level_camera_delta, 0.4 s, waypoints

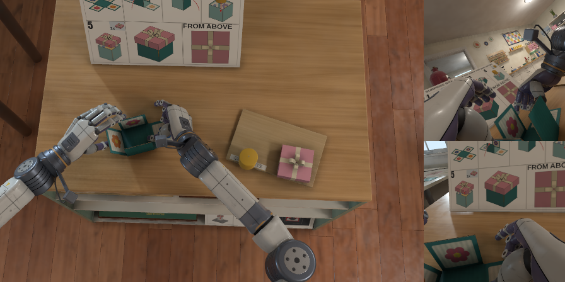R -147 1285 434, -67 72 17, 16 -9 98, 56, tips 16 -1 124, 15 95 126, 6 44 74, -10 40 66, -21 39 60. L -242 1215 385, 61 65 46, -42 75 -51, 83, tips 15 2 124, 21 -96 126, 4 -96 126, -13 -96 121, -28 -96 106. Base. Camera 2023, 1 96 28, 100 -1 0

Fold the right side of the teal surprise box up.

R502515501502500497502t479499497i500500500m500500500r500500499l500500500 L550490530499502498499t500500500i500500500r500500500l500500499 B500499500
